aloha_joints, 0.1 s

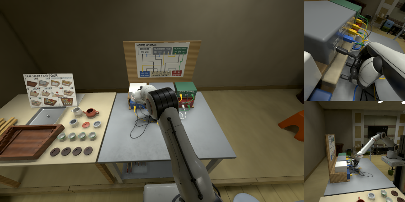R joints -21 51 78 -67 73 127, 753 91 28, 31 -1 -95, -7 -100 -1, 0, tips 24 51 155, 26 81 157, 9 62 106, -14 57 94, -30 55 85. Torso joints 520. Base. Head -2 42. Camera 25 155 794, 74 -3 -67, -3 -100 0
[-0.362, 0.895, 1.359, -1.170, 1.279, 2.219, 0.00, 0.024, 0.051, 0.155, 0.026, 0.081, 0.157, 0.009, 0.062, 0.106, -0.014, 0.057, 0.094, -0.030, 0.055, 0.085, 0.520, 0.000, 0.000, 0.000, -0.034, 0.732]

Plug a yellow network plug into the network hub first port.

[-0.359, 0.908, 1.342, -1.169, 1.285, 2.211, 0.00, 0.025, 0.055, 0.155, 0.026, 0.076, 0.157, 0.009, 0.062, 0.106, -0.014, 0.057, 0.094, -0.030, 0.055, 0.085, 0.520, 0.000, 0.000, 0.000, -0.035, 0.732]
